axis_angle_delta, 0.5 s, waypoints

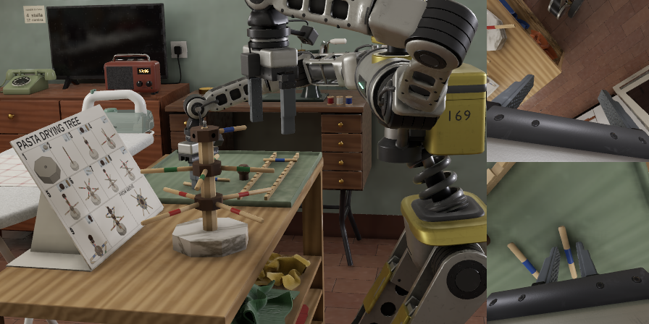R 495 -429 819, 0 0 -100, 58 82 0, 29. L 300 345 1135, 0 0 -100, -42 91 0, 110. Base. Camera 301 1658 1391, 4 -97 -24, -100 -3 -4

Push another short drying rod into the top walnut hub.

right position: -0.1 0.1 1.3; gripper: 0.0
base: 0.0 0.0 0.0
